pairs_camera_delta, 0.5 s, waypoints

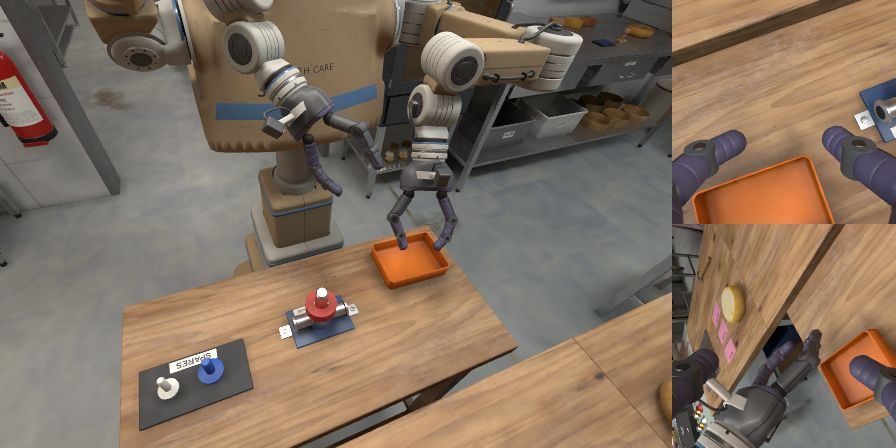R 28 -76 517, 62 77 17, -59 32 74, 82, tips 0 -49 146, 0 49 146. L 155 34 603, -4 98 22, -100 -2 -8, 47, tips 0 32 146, 0 -32 147. Base. Camera 627, 7 -67 -74

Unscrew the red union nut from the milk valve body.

R: position x=-16 y=+44 z=+2 rotation rx=+25.9 ry=+40.5 rz=+24.5 grip=-1 thumb thumb_x=+0 thumb_y=+0 thumb_z=+0 index index_x=+0 index_y=+0 index_z=+0 | L: position x=+0 y=+0 z=+0 rotation rx=+0.0 ry=+0.0 rz=+0.0 thumb thumb_x=+0 thumb_y=+0 thumb_z=+0 index index_x=+0 index_y=+1 index_z=+0 | base forward=+0 left=+0 turn_left=+0.0
